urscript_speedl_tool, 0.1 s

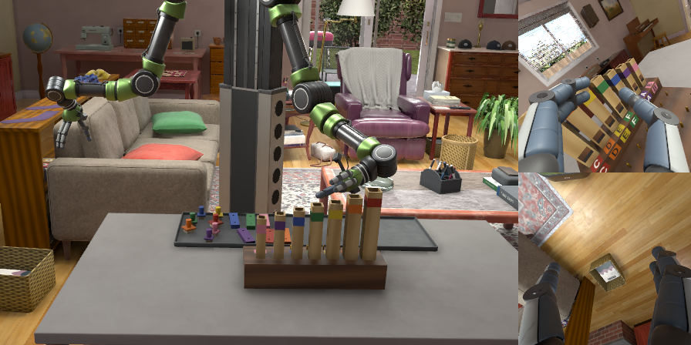R -729 607 2234, 0 100 0, -53 0 -85, 126, tips 0 -75 146, 12 74 147, -12 74 147. L 200 504 1435, -61 -1 -80, -62 64 46, 41, tips 0 30 145, 12 -29 146, -12 -28 146. Base. Camera 722, 1 31 95, 100 -3 0

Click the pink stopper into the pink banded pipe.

speedl(in_tool([0.000, 0.000, 0.000, 0.00, 0.00, 0.00]), a=5) # right
rq_move(0) # right
set_thumb([0.000, 0.000, 0.000]) # right
set_index([0.000, 0.000, 0.000]) # right
set_middle([0.000, 0.000, 0.000]) # right
speedl(in_tool([0.094, 0.136, 0.070, -0.84, 0.57, 1.01]), a=5) # left
rq_move(172) # left
set_thumb([0.000, 0.000, 0.000]) # left
set_index([0.000, 0.000, 0.000]) # left
set_middle([0.000, 0.000, 0.000]) # left
set_base([0.000, 0.000, 0.00])
